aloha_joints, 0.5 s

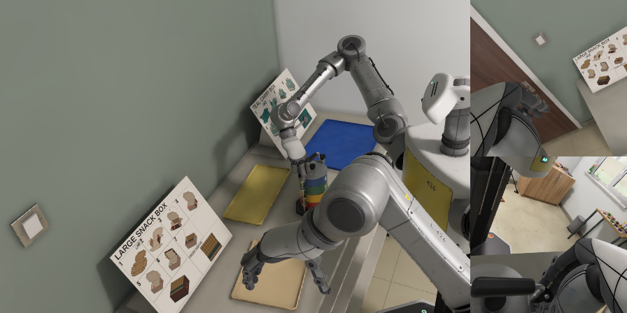R joints 55 116 -63 131 142 -59 -80, 354 -406 998, 0 0 -100, -6 100 0, 16, tips 16 35 134, 27 66 135, 7 68 135, -11 47 60. L joints 95 76 -38 90 102 -99 14, 603 349 1393, 0 0 -100, -87 50 0, 104, tips 9 10 133, 25 -112 135, 6 -113 135, -11 -113 131. Torso joints 703. Base. Camera 702 828 1995, -8 -82 -56, -97 20 -15
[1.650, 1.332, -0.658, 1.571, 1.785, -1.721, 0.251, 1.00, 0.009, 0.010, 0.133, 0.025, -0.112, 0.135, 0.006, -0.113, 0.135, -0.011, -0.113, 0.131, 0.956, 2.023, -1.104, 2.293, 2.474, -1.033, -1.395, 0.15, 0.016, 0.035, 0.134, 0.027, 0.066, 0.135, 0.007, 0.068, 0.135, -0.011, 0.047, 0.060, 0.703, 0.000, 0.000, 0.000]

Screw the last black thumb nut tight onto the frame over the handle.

[1.650, 1.332, -0.658, 1.570, 1.784, -1.721, 0.251, 1.00, 0.009, 0.010, 0.133, 0.025, -0.112, 0.135, 0.006, -0.113, 0.135, -0.011, -0.113, 0.131, 0.970, 1.958, -1.082, 2.254, 2.466, -1.174, -1.517, 0.16, 0.016, 0.033, 0.134, 0.027, 0.067, 0.135, 0.007, 0.069, 0.135, -0.011, 0.046, 0.060, 0.703, 0.000, 0.000, 0.000]
